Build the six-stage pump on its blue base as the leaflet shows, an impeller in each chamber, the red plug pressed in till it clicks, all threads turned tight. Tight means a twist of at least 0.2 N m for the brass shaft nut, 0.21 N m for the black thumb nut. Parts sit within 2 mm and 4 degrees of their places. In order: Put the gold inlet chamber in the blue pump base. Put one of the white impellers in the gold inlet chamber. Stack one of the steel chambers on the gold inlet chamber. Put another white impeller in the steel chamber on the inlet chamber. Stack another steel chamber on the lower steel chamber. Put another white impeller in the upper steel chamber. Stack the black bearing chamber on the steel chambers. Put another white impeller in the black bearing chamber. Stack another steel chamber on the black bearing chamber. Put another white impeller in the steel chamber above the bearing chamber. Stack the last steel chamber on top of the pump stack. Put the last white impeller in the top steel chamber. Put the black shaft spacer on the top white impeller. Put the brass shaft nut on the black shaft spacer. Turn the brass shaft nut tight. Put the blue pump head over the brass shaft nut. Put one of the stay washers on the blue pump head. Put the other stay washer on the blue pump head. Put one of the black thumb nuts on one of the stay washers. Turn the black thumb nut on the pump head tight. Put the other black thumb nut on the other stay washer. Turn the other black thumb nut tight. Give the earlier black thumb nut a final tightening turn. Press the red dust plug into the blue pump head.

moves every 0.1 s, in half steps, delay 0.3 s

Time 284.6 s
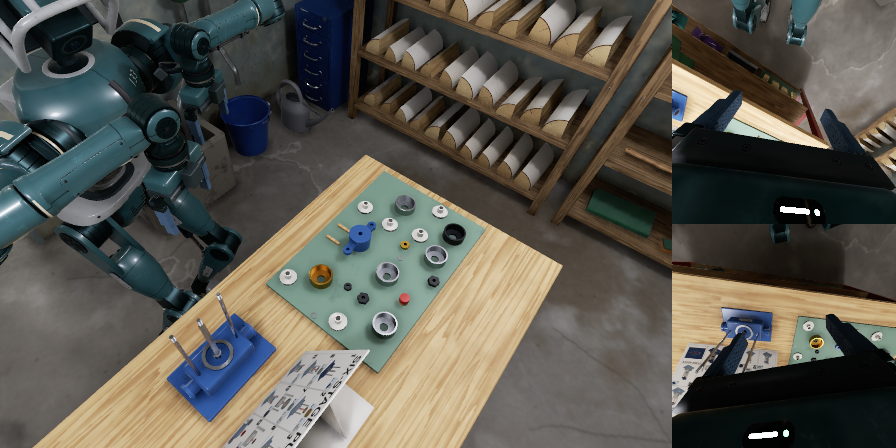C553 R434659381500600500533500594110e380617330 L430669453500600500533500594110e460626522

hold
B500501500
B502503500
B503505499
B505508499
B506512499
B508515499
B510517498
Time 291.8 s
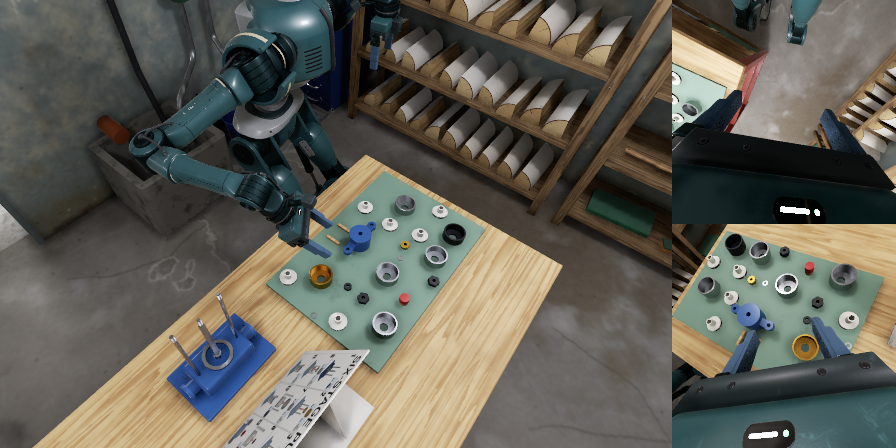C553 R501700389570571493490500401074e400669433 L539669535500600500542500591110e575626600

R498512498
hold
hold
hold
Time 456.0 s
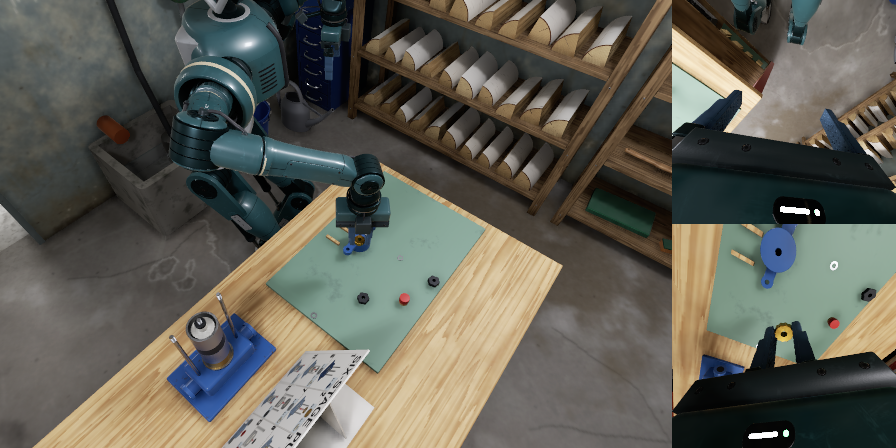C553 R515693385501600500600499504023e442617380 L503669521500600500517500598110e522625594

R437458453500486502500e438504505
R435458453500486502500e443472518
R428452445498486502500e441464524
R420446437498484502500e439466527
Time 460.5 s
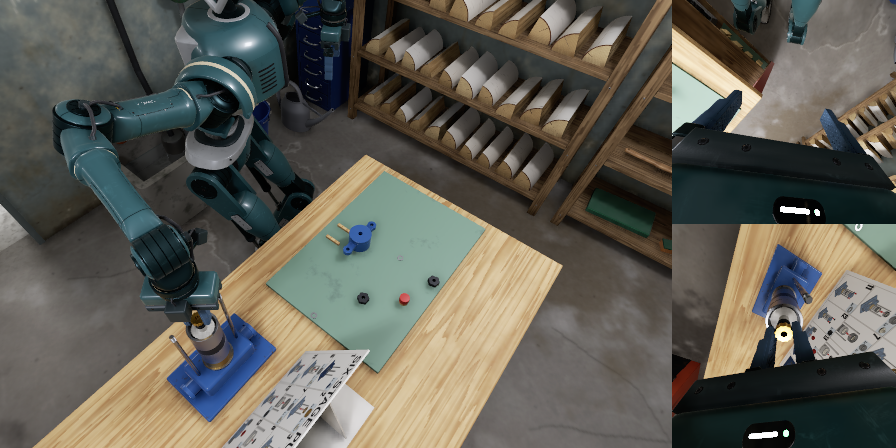C553 R443676331499600500599501483023e398617390 L503669522500600500517500598110e522625594

R500504500500618500500
R500504500500618500500
R500504500500618500500
R500504500500618500500
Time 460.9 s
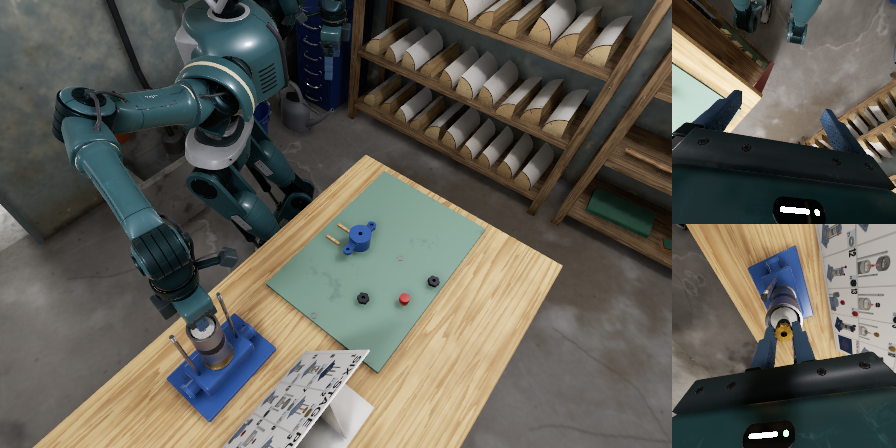C553 R443676331499600500560500420023e400613391 L503669522500600500517500598110e522625594

R500502500500618500500
R500502500500618500500
R500502500500618500500
R500502500500620500500
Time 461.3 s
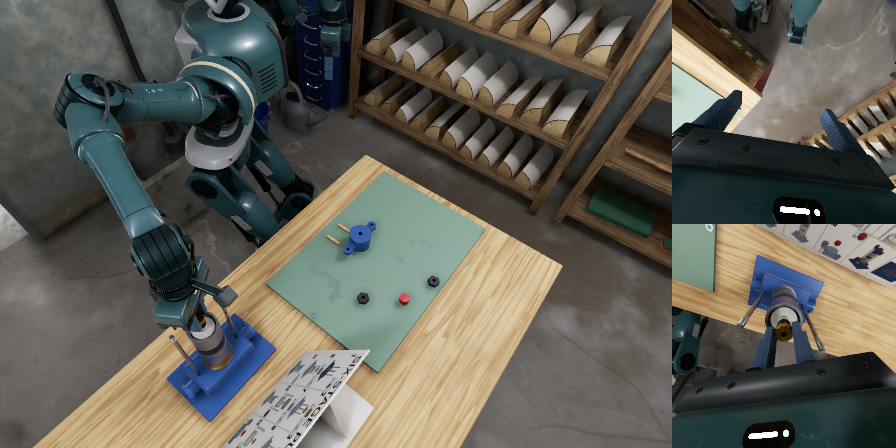C553 R443676331499600500478500402023e404608393 L503669522500600500517500598110e522625594

R500502500500618500500
R500502500500618500500
R500502500500618500500
R500502500500616500500
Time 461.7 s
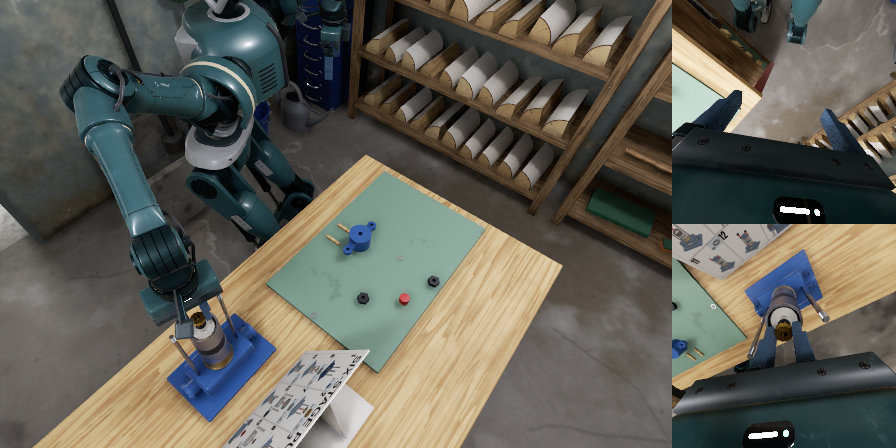C553 R443676331500600500411500454023e409602394 L503669521500600500517500598110e522625594

R500502500500616500500
R500502500500618500500
R500502500500618500500
R500502500500618500500
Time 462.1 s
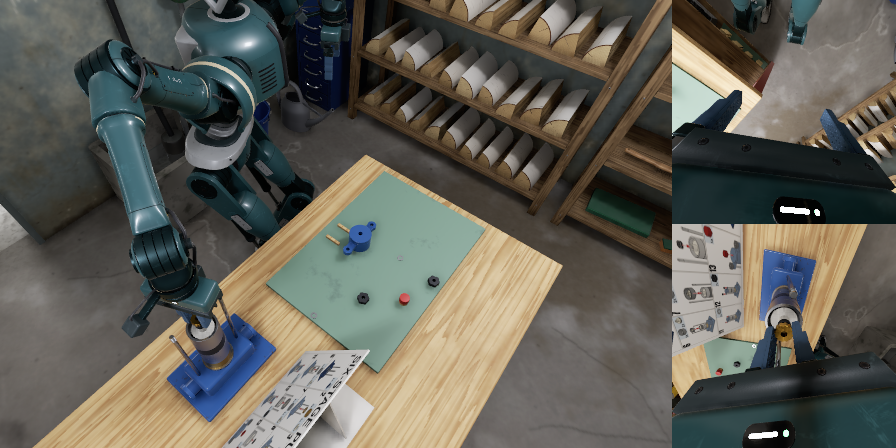C553 R443676331500600500407500537023e417596396 L503669521500600500517500598110e522625594

R500502500500618500500
R500500500500616500500
R500498500500618500500
R500498500500618500500
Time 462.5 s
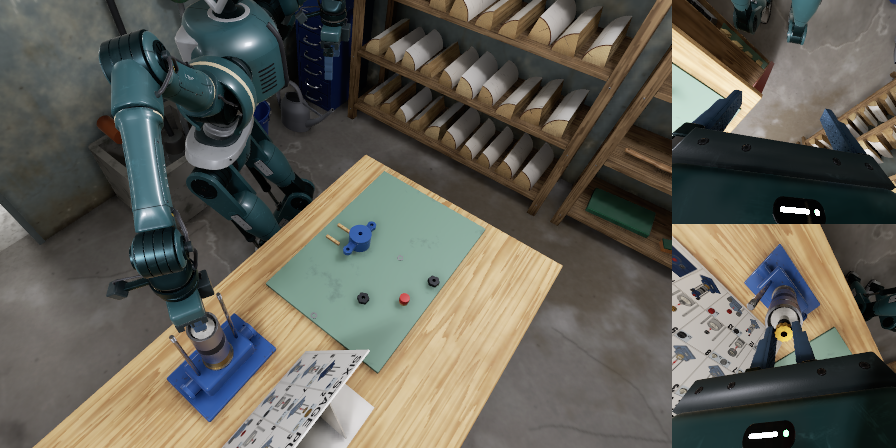C553 R443676331500600499478500598023e430591398 L503669521500600500517500598110e522625594

R500496500500612500500
R500496500500590500500
R500496500500564500500
R500496500500534500500
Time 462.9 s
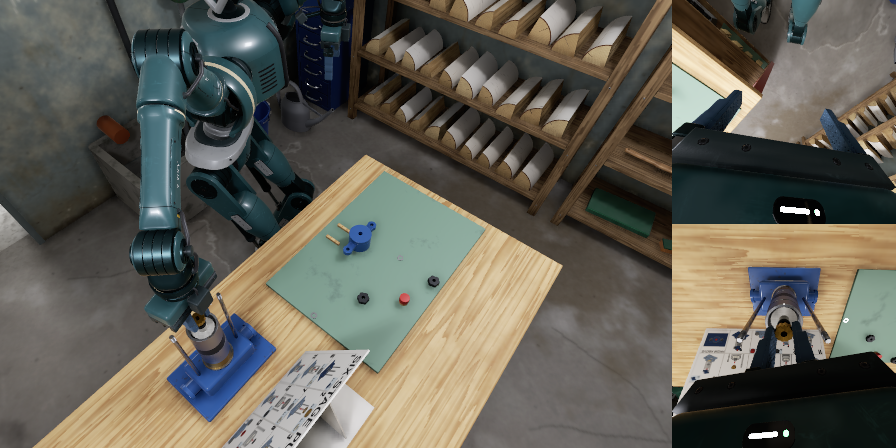C553 R443676331500600499559501580023e441590400 L503669521500600500517500598110e522625594

hold
hold
R500496500500478500510
R500496500500452500508
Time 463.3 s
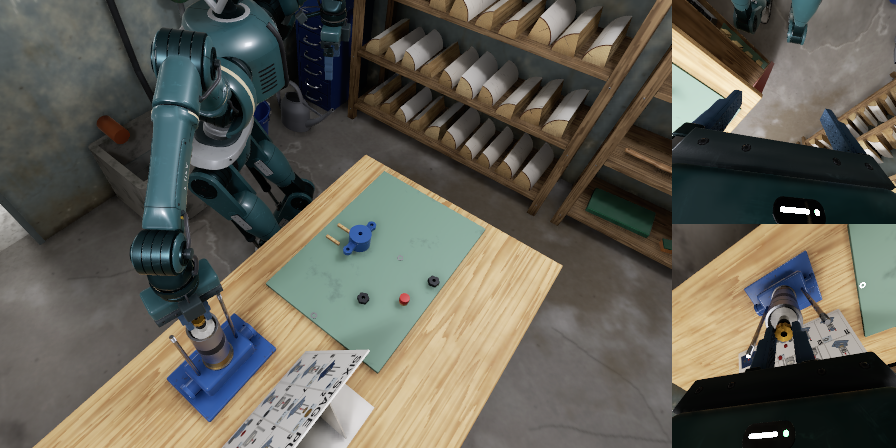C553 R444676331500600499581501559023e445591400 L503668521500600500517500598110e522625594

R500498502500420500500
R500502502502396500500
R500502500502386500500
R500502500500384500500
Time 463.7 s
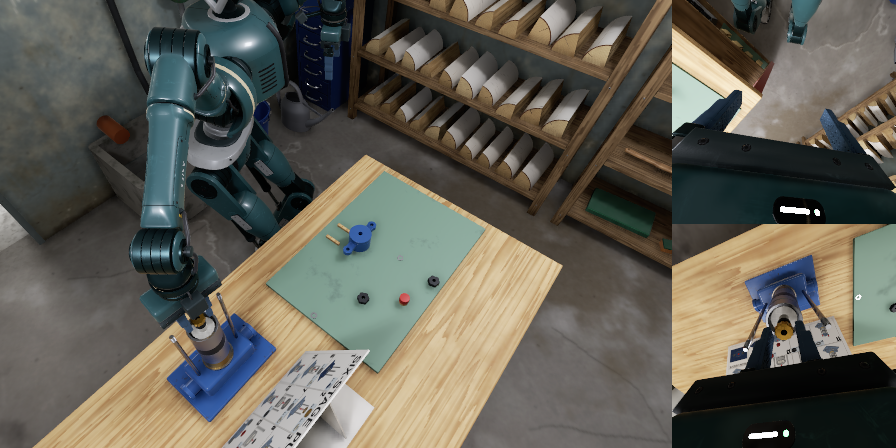C553 R444675331500600499564501576031e443590400 L503668521500600500517500598110e522625594

R500502500500382500500
R500502500500382500500
R500500500500382500500
R500500500500382500500
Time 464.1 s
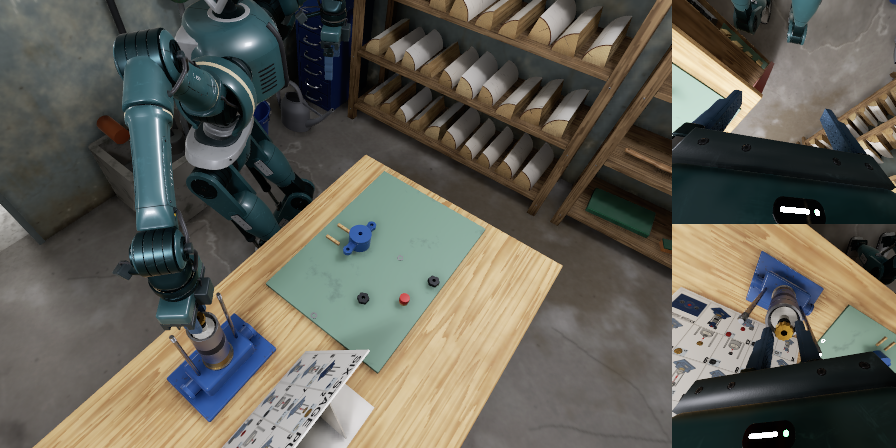C553 R443675331500600500476500597031e430591398 L503669521500600500517500598110e522625594

R500500500500384500500
R500500500500384500500
R500502500500384500500
R502502500500384500500
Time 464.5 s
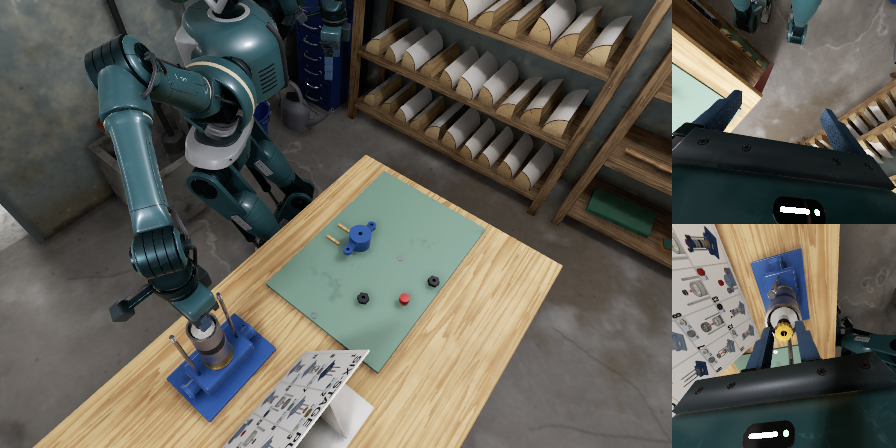C553 R443675331500600500410500544031e419595397 L503669521500600500517500598110e522625594

R500500500500384500500
R500500500500382500500
R500500500500384500500
R500502500500384500500
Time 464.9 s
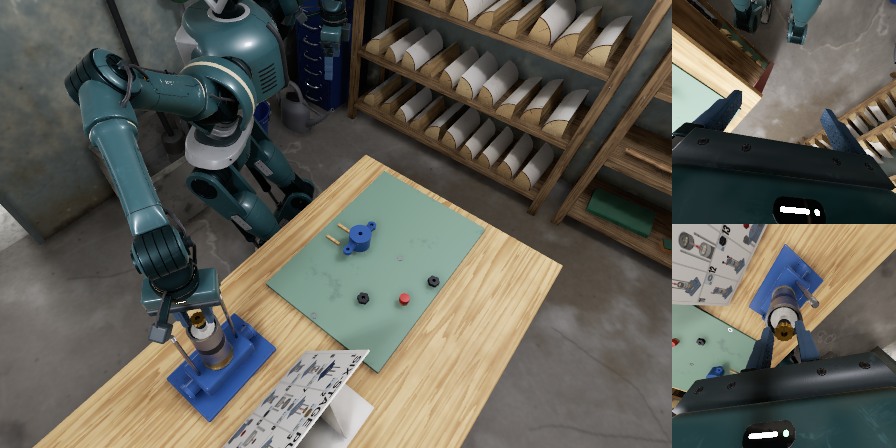C553 R443676331499600500408499460031e411601395 L503669521500600500517500598110e522625594

R500502500500382500500
R500500500500382500500
R500500500500382500500
R500500500500382500500
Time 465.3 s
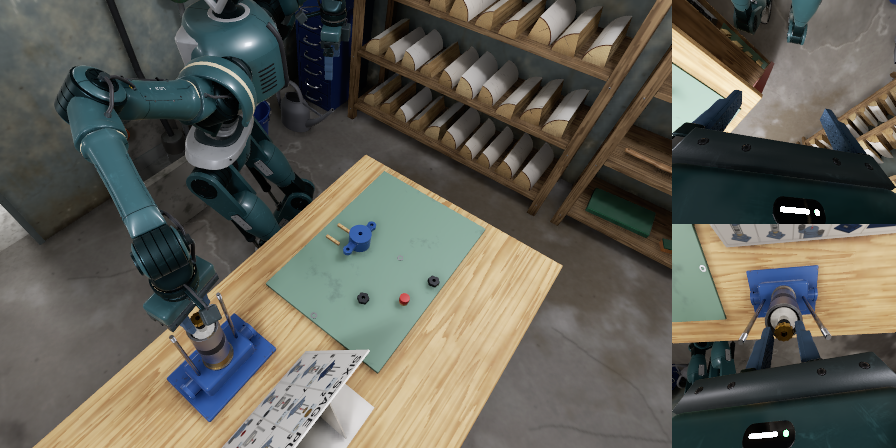C553 R443676331499600500470499405031e404607393 L503669521500600500517500598110e522625594

R500502500502382500500
R500502500502384500500
R500500500500382500500
R500500500500384500500
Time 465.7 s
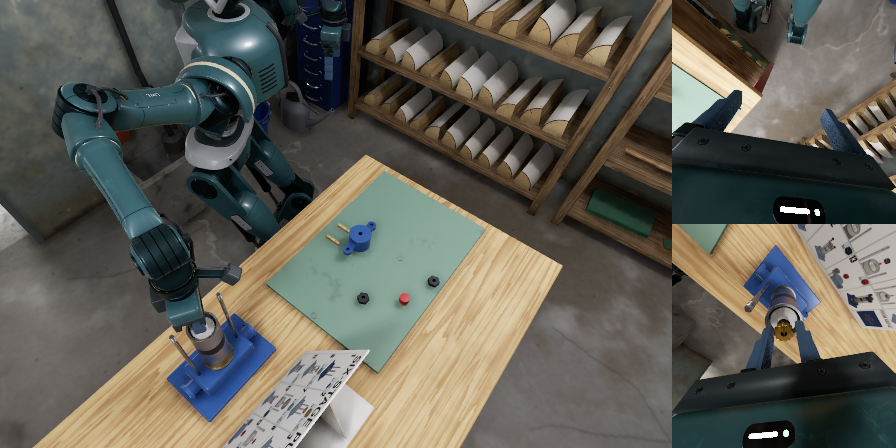C553 R443676331500600500554500416031e400613391 L503668521500600500517500598110e522625594

R500500502500384500500
R500500500500388500500
R500502500500408500500
R500502500500438500483
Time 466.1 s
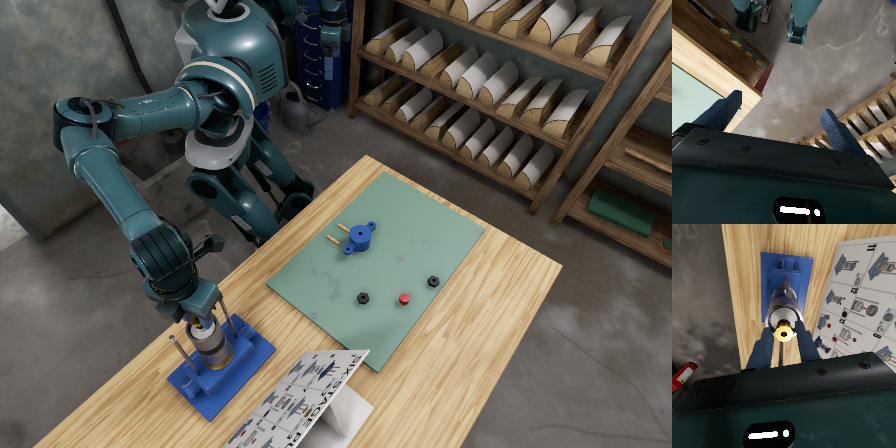C553 R443676331500600500597500475031e398617390 L503669521500600500517500598110e522625594

R500500500500488500500
R500500500500534500500
R500500500500576500500
R500500500500604500500
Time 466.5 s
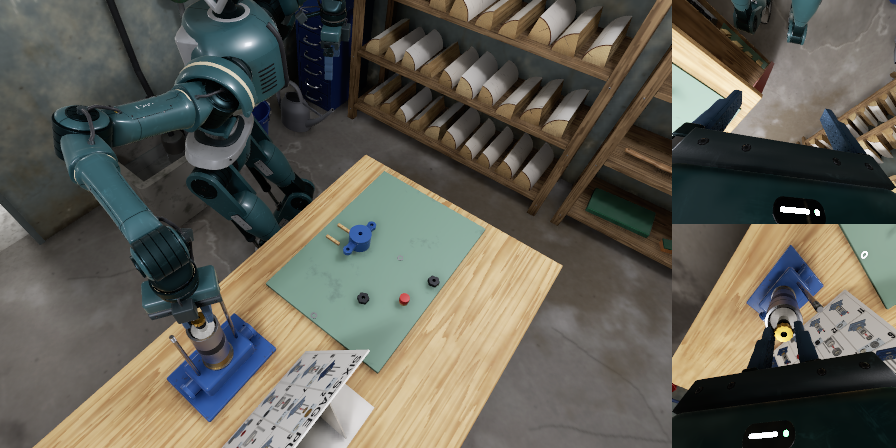C553 R443676331500600500596500529025e397620389 L503668521500600500517500598110e522625594

R500500500500616500500
R500500500500618500500
R500500500500618500500
R500500500500618500500
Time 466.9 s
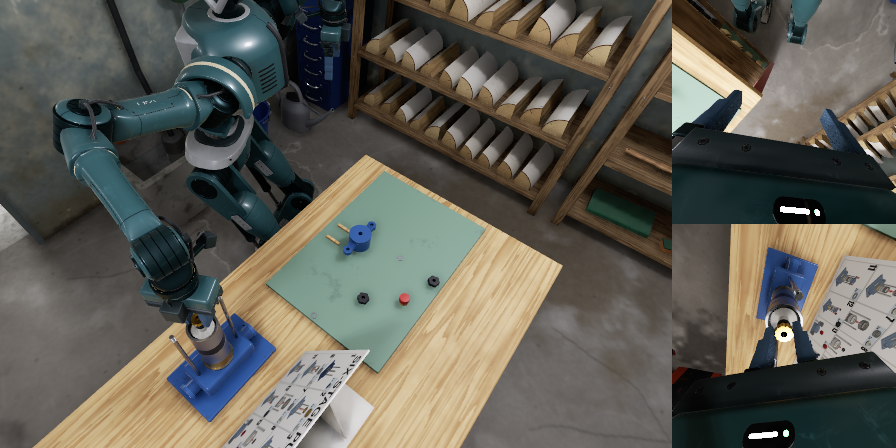C553 R443676331500600500593500463024e398616390 L503669521500600500517500598110e522625594

R500500500500618500500
R500500500500618500500
R500500500500616500500
R500500500500618500500
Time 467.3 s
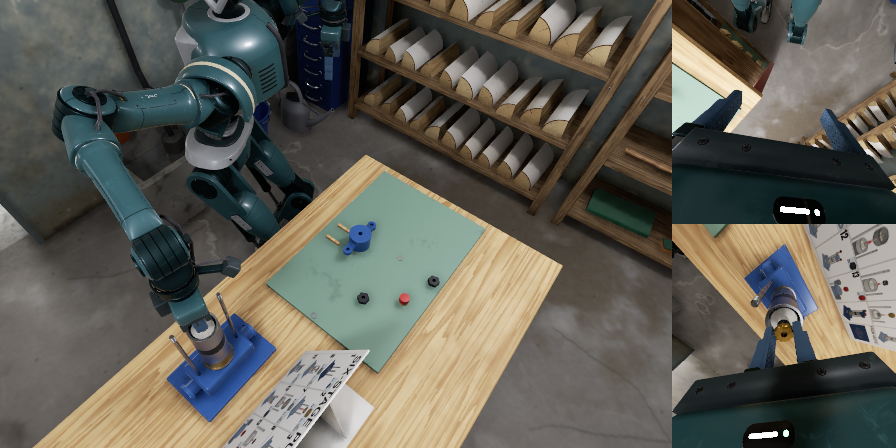C553 R443676331500600500541500409024e400612391 L503669521500600500517500598110e522625594

R500500500500618500500
R500500500500616500500
R500500500500616500500
R500500500500618500500
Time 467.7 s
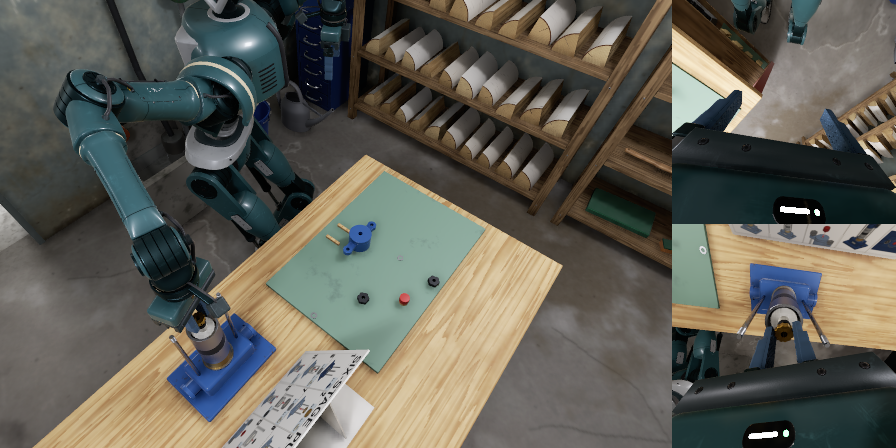C553 R443676331500600500448499415024e406605393 L503669521500600500517500598110e522625594

R500500500500618500500
R500500500500618500500
R500500500500616500500
R500500500500618500500e549472511
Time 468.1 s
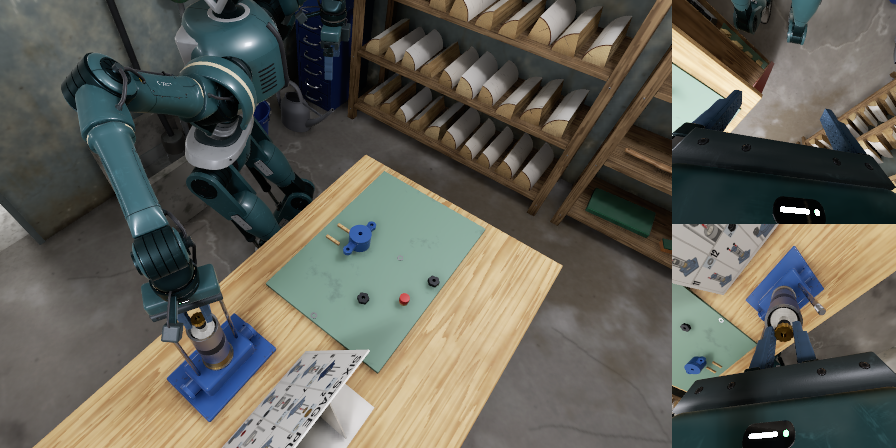C553 R443676331499600500401499485024e412599395 L503669521500600500517500598110e522625594

R500500500500616500500
R500500500500616500500
R500500500500618500500
R500500500500618500500
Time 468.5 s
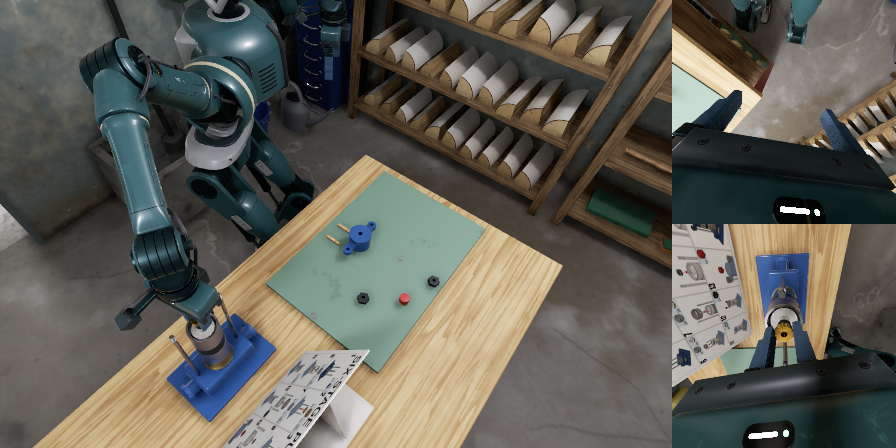C553 R443676331499600500417500556024e419595397 L503668521500600500517500598110e522625594

R500500500500616500500
R500500500500618500500
R500500500500616502500
R500500500500612502500
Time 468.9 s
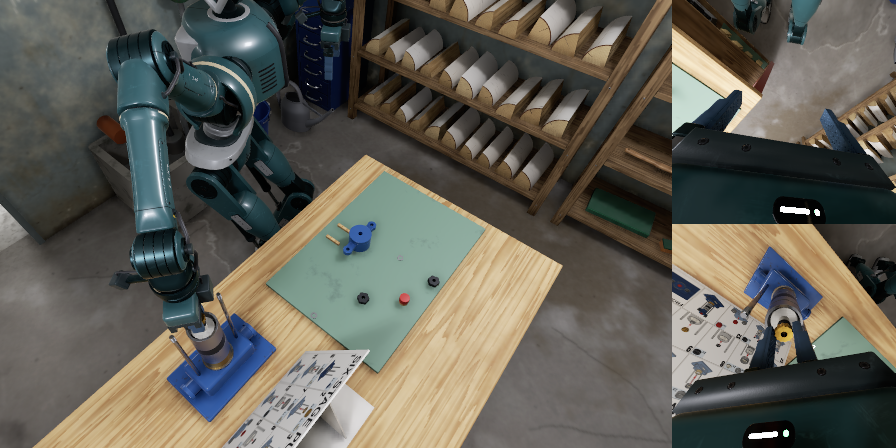C553 R443676331500600500500500600024e433591398 L503669521500600500517500598110e522625594

R500500500500590500500
R500500500500564500500
R500500500500534500500
R500500500500512500500
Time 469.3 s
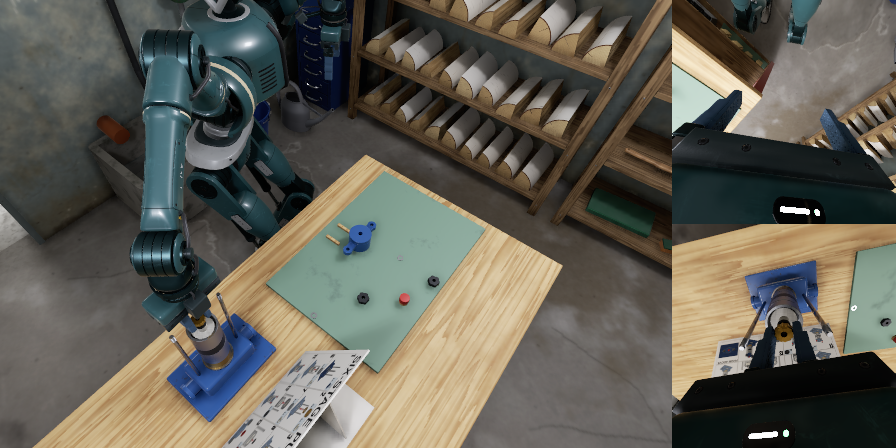C553 R443676331500600500571500571024e443591399 L503669521500600500517500598110e522625594

hold
hold
R500500500500476500510
R500500500500450500506
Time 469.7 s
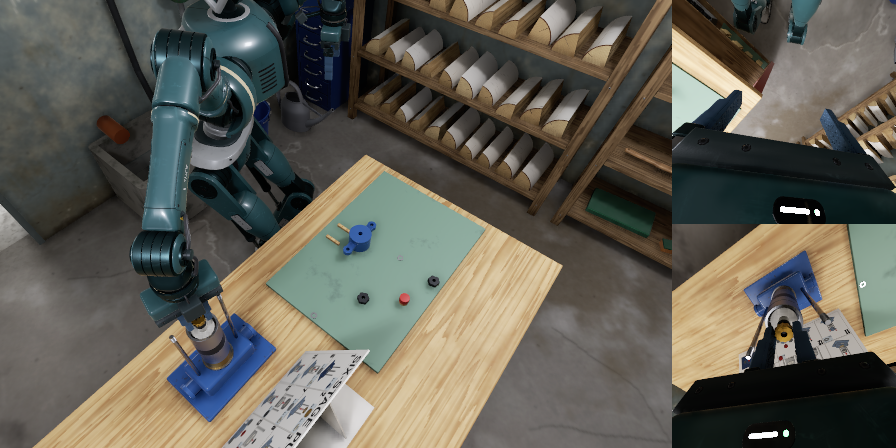C553 R444676331500600500581500559024e445591400 L503668521500600500517500598110e522625594

R500500500500420500500
R500500500500398500500
R500500500500386500500
R500500500500382500500
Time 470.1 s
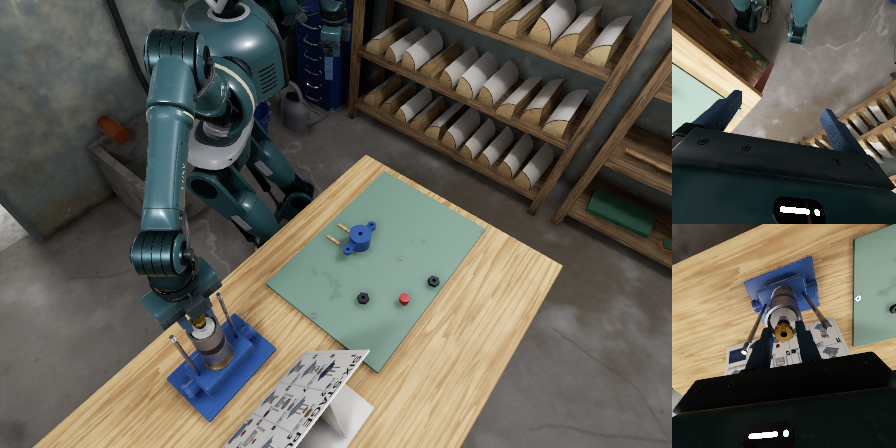C553 R444676331500600500564500576030e443591399 L503669521500600500517500598110e522625594

R500500500500382500500
R500500500500382500500
R500500500500384500500
R500500500498384500500
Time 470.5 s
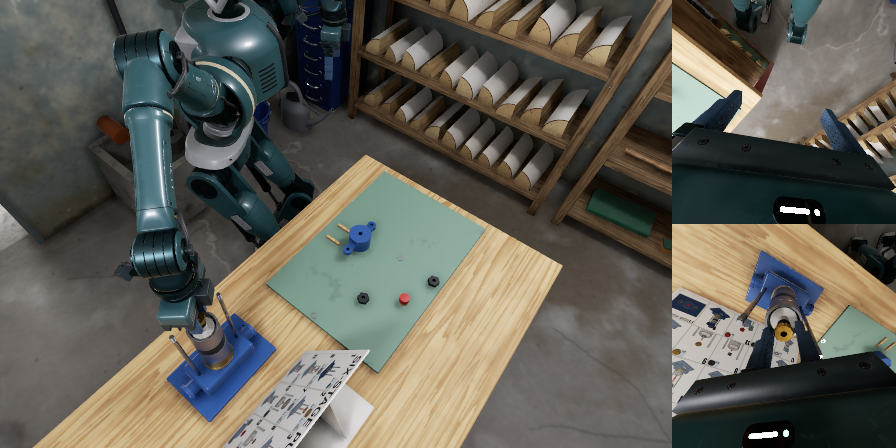C553 R443676331500600500475500597030e429592398 L503669521500600500517500598110e522625594

R500500500498384500500
R500500500500384500500
R500500500500382500500
R500500500500384500500
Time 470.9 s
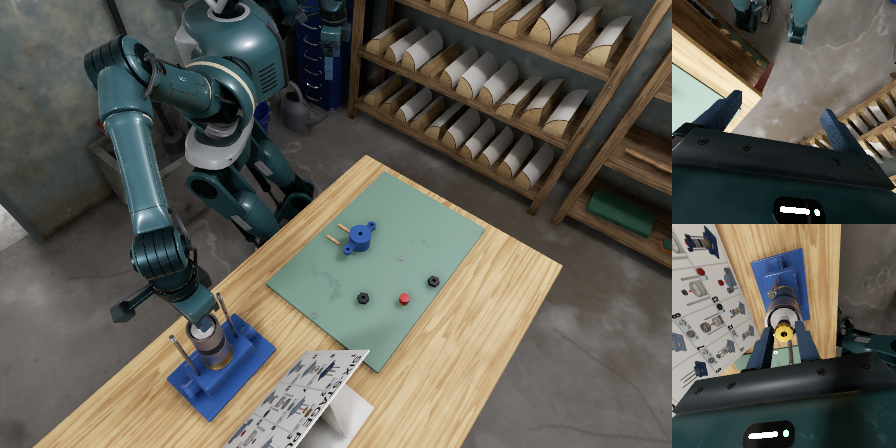C553 R443676331500600500416500554030e421594397 L503669521500600500517500598110e522625594

R500500500500384500500
R500500500500384500500
R500502500500384500500
R500502500500384500500
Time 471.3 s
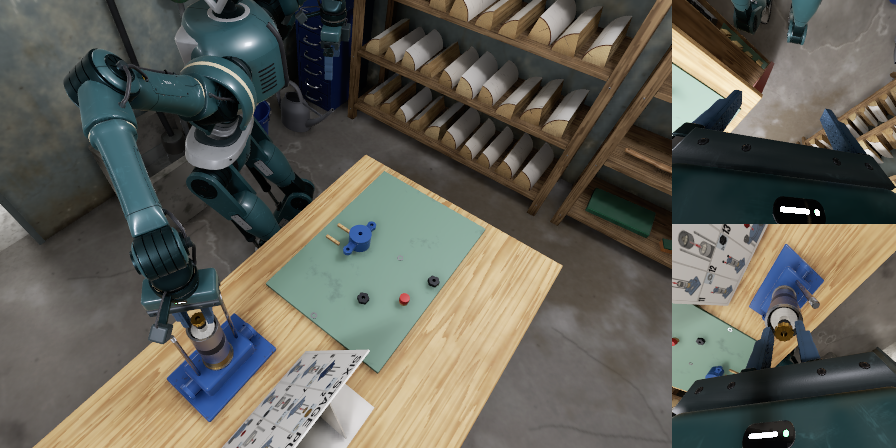C553 R443676331500600500405500470030e412599395 L503669521500600500517500598110e522625594

R500500500500382500500
R500500500500382500500
R500500500500384500500
R500500500500382500500
